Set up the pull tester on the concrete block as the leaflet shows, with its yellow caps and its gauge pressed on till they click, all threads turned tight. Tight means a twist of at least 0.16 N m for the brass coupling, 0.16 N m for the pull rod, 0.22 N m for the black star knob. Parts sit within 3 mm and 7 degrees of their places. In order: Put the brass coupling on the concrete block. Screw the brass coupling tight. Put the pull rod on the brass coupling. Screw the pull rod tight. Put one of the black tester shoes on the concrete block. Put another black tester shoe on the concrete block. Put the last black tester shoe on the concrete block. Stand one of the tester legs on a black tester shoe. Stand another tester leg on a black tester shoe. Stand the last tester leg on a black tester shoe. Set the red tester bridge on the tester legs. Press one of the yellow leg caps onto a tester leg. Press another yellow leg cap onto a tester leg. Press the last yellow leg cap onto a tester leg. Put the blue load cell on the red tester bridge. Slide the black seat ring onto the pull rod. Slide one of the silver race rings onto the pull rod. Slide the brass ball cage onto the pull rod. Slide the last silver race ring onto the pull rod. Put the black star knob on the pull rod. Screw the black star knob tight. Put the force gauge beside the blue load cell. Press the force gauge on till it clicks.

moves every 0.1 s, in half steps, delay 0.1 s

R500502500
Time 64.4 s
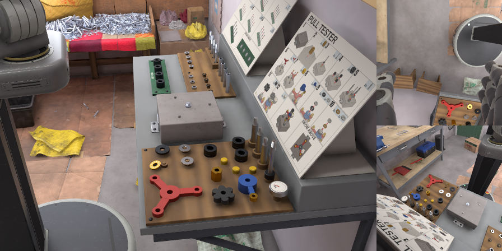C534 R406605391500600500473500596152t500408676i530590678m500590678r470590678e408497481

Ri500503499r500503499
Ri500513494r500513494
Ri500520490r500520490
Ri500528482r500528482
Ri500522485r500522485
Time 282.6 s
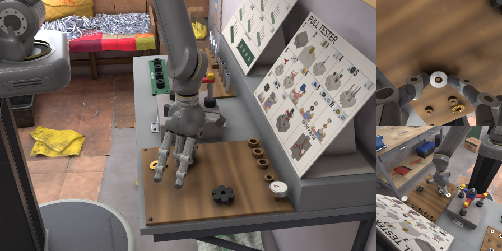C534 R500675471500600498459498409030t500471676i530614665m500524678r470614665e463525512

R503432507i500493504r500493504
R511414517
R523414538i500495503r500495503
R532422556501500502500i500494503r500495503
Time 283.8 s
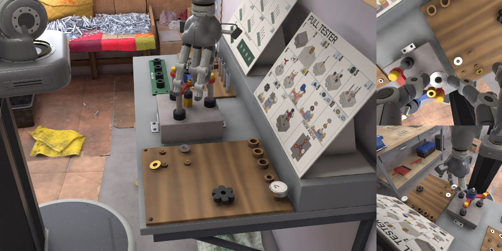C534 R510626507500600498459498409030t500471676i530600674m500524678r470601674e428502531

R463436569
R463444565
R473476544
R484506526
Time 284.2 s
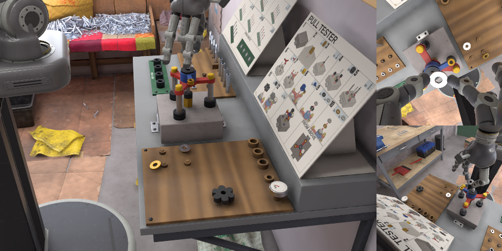C534 R503613521500600498458498409030t500471676i530600674m500524678r470601674e416497528

R494514510
hold
hold
hold
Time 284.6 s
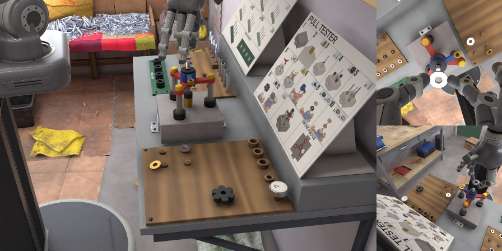C534 R501614525500600498458498409030t500471676i530600674m500524678r470601674e414497529

R498522496502500499500
R499544498504500498500
R499546498
R498538496502500499500
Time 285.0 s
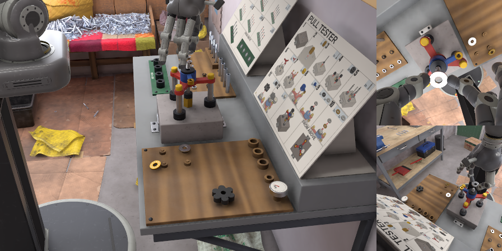C534 R501619525500600499458499409030t500471676i530600674m500524678r470601674e417498530

R498530496
R498528496
R498528496
R498526496
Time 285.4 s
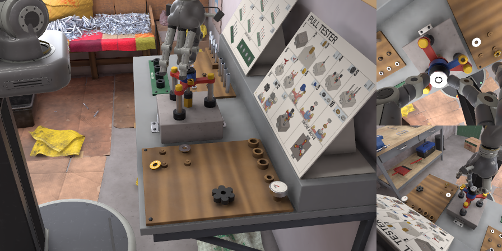C534 R501626524500600500458500409030t500471676i530600674m500524678r470601674e421500533

R499516498
hold
hold
hold
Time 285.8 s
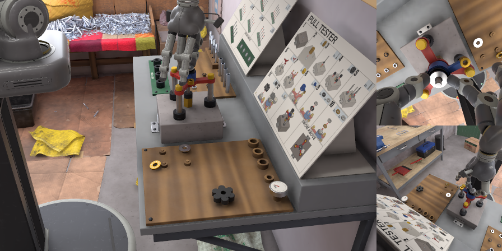C534 R501630524500600500458500409030t500471676i530600674m500524678r470601674e422501534

Rt500505499m500494498
R498502496502498499500t500502500m500498500
Rt500499500m500501500
R498500496500502500500t500498500m500502500
R499488498t500496500m500503500
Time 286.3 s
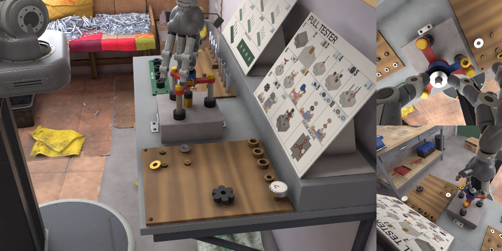C534 R501630524500600501459501409032t500471676i530600674m500526678r470601674e422501534

R499474498t500495500m500504500
R498470496i500512493m500506500r500512493
R498476496i500518489m500505500r500516490
R499486498i500519488r500516489
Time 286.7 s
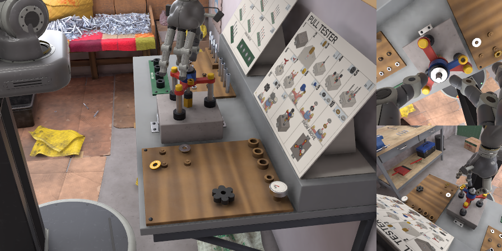C534 R501625524501600500458501409040t500466676i530601673m500529678r470603673e419499532

Ri500513490r500512491
Ri500508493r500509492
R498502496i500505496r500507494
Rt500499500i500504497m500501500
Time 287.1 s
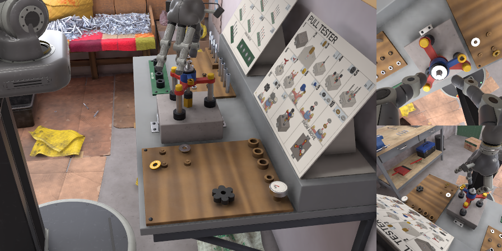C534 R501623525500600500458500409044t500465676i530621660m500533678r470620661e419499531

Rt500491503m500509502
Rt500472506m500527505
Rt500454503m500545502
Rt500451498m500546498
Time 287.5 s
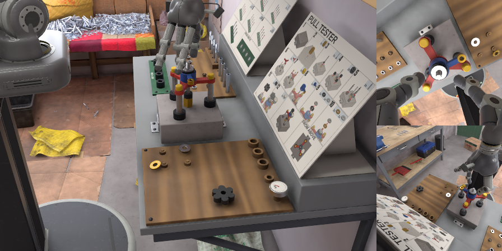C534 R501623524500600500458500409061t500457679i530625657m500542681r470624657e419499531

Rt500467495m500534495
Rt500482495m500517496
Rt500490496
hold
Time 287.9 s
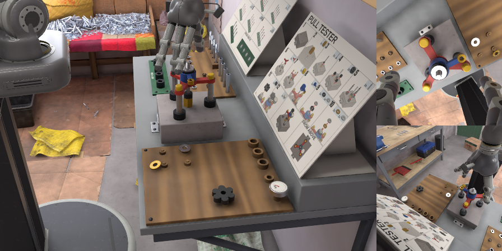C534 R501623524500600500458500409152t500413678i530625657m500589679r470624657e419499531

R498502496t500501499m500497500
R494504492500498500500t500511500m500489500
R487506486500496500500t500511500m500489500
R479510479500492500500t500510499m500490499
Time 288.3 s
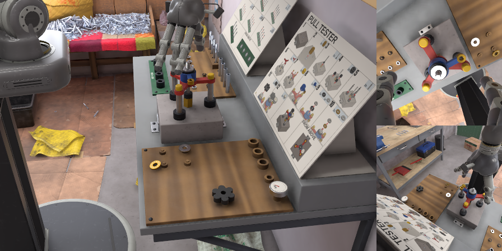C534 R500623524500600500459500409150t500412677i530625657m500585679r470624657e418499531

R473512473500490500500t500508499m500490499
R466514467500490500500t500507499m500490499
R464516462500488500500t500506500m500489500
R462518458500486500500t500506500m500488500
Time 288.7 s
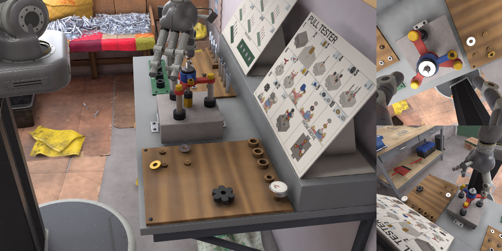C534 R495626519500600500465500406124t500424676i530625657m500571678r470624657e416497527

R463520456500484500500t500507500m500487500
R462520454500484500500t500508500m500488500
R464520453500486500500t500508499m500488500
R467520451500486500500t500509499m500488497
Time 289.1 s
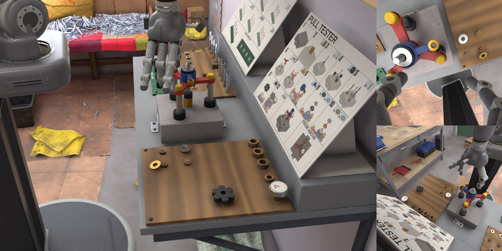C534 R486630510500600500477500403103t500431676i530625657m500557678r470624657e413495521

R471520450500484500500t500509500m500488493
R475520448500484500500t500509500m500488487
R476522447498486501500t500510500m500487485
R482522444498484501500t500510500m500495492
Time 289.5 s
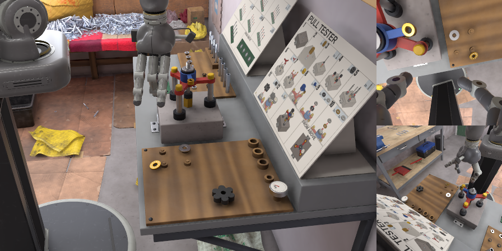C534 R480634499500600501489501401078t500440676i530625657m500541671r470624657e413495517

R486520444500484500500t500510498m500496494
R494520441500486500500t500512491m500498498
R498520441500486500500t500512487
R502520441500486500500t500512484
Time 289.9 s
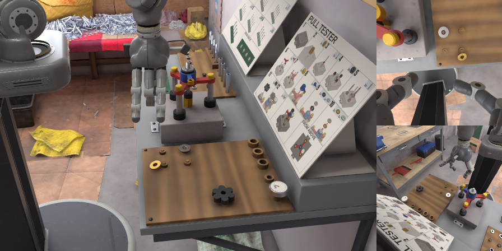C534 R477638485500600501503501400055t500455672i530625657m500533661r470624657e420496515

R502520441499486498500t500508493m500497499
R502524445499488498500t500500503i500497503m500495498r500495504
R502530450500488500500t500497503i500500499m500500499r500501500
R502536459500490500500t500500496i500500499m500502500
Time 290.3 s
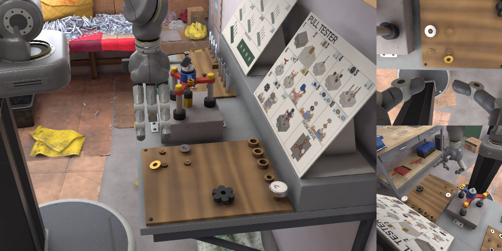C534 R478642474500600501512501401043t500464661i530624657m500530660r470624658e427499513

R502540468499494498500t500503494i500502498
R499544480499496498500t500500499i500501499m500499500r500501500
R499546489t500501502i500497503m500495499r500494505
R499544494t500499500i500500501m500500501r500499500
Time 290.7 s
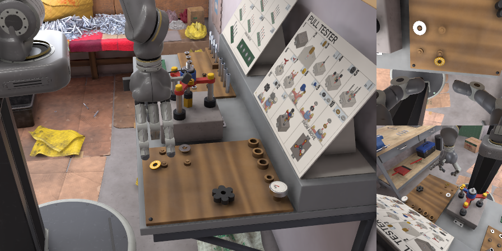C534 R478651468500600501518501402044t500464659i530625657m500532659r470625657e437504509

R498544496t500502497i500498502m500498500r500499501
R497544499t500502497i500502498m500503501r500506494
R499544498
R498542496
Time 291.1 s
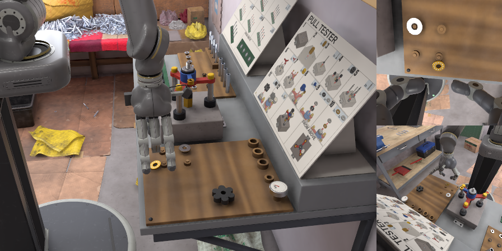C534 R478661467500600501518501402041t500465658i530623658m500530660r470620661e445508506

R498536496r500503497
R498528496r500503497
R499518498r500503497
R499510498r500503497
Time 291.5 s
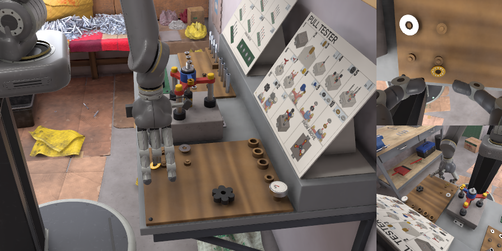C534 R478669467500600501518501402043t500466658i530625657m500532660r470619662e450513502

Rr500506494
hold
hold
R497524499500492500500
R497544499500486500500
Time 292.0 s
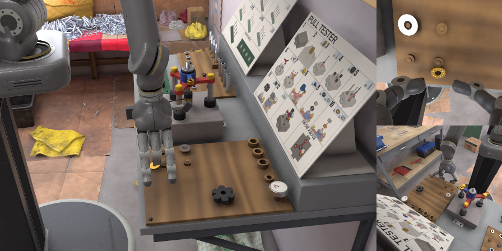C534 R479669467501600500518500402043t500466658i530625657m500532660r470618662e451513502

R501548497500490500500
R501540497t500505500m500496500
R497524499500498500500t500506500m500495500
Rm500495500
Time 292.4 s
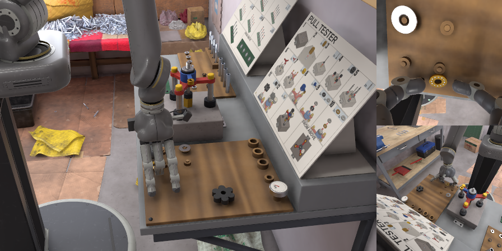C534 R479679468500600500525500403040t500467658i530625656m500530660r470619662e457519496

R499502498t500504500m500495500
Rt500503500m500495500
Rt500503500m500495500
Rt500503500m500495500
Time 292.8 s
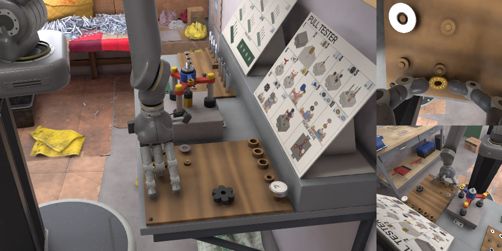C534 R479680467500600500526500403029t500472658i530625656m500524660r470619662e457519496

Rt500503500m500495500
Rt500500499i500499501m500498499
Rt500501499i500496504m500496498r500503498
Rt500501498i500493506r500498501
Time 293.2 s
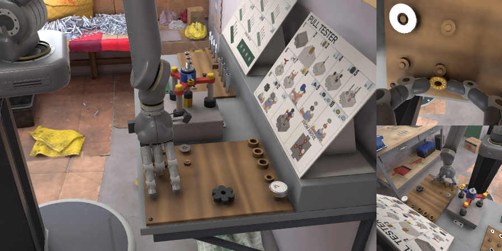C534 R479679468500600500526500403025t500473658i530625657m500522660r470619662e457519496

Rt500504498i500493506m500495498r500496503
Ri500492506r500493505
R498498496i500492506r500492506
R498490496i500492506r500492505
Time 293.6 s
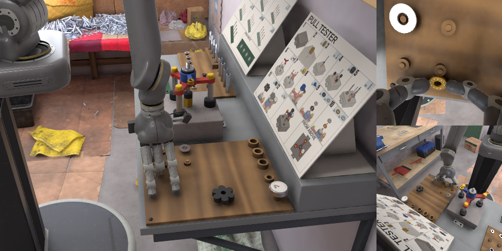C534 R479679468500600500526500403025t500473658i530616664m500521659r470615665e457519496

R497480499i500492505r500492505
R498468501i500492505
R500454509500502500500i500493504r500494503
R497440521501508502500i500493504r500495503
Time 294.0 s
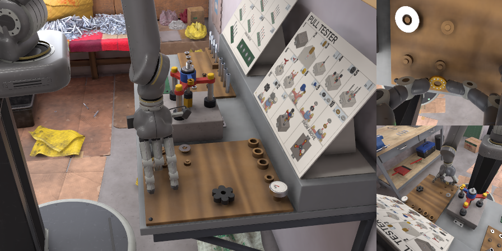C534 R478675468500600500526500403025t500473658i530607670m500521659r470607670e454516499

R496434542501514506500r500495503
R495436563502520508500e446462573
R496440573503524510500e442466564
R495440576503524510500e440470560
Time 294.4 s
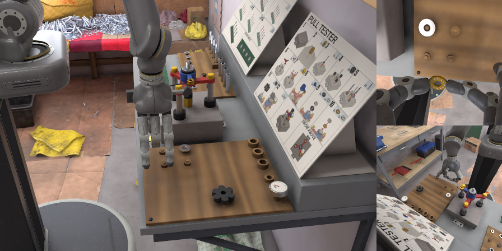C534 R478660477498600501515502401025t500473658i530601673m500521659r470601674e443507512

R499440576503524510500e441474549
R506438573503526512500e446478535
R514438565505526511500
R523436560507526510500
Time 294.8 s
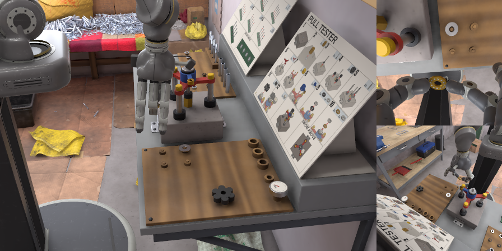C534 R478646495491600504495503400025t500473658i530601673m500521659r470600674e430501522

R532436560507526510500
R542438560504526509500
R550438558506526508500
R555438553508526507500
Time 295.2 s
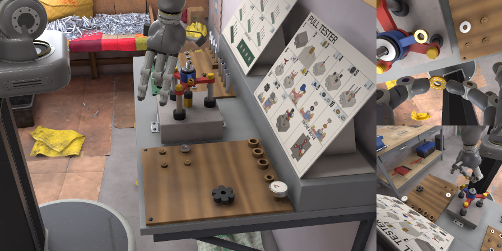C534 R486629510486598510472506404025t500473658i530601673m500521659r470600674e423499525

R557440548508526507500
R556444546508524507500
R545466538507518505500
R527498523506512504500
